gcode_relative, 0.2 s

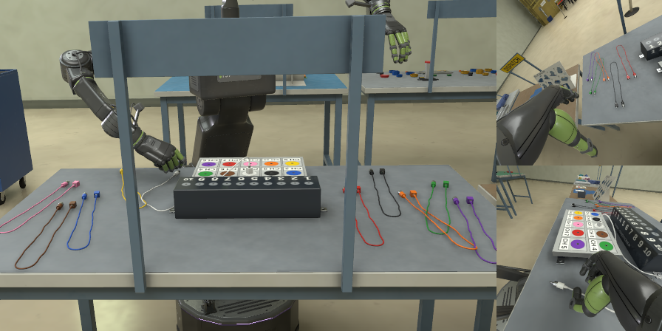R 294 -304 40, -39 34 -86, 65 76 0, 14, tips 17 26 106, 17 67 108, 7 44 74, -10 40 66, -22 39 60. L 406 382 346, 0 0 -100, -100 0 0, 96, tips 15 12 123, 21 -106 124, 4 -106 125, -13 -107 122, -28 -104 102. Base. Camera 1785 -620 530, -89 34 -31, 36 93 -2

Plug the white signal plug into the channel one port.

T1 G91 G1 X-0.6 Y-0.1 Z-3.6 A0.0 B0.0 C0.0 S14.6
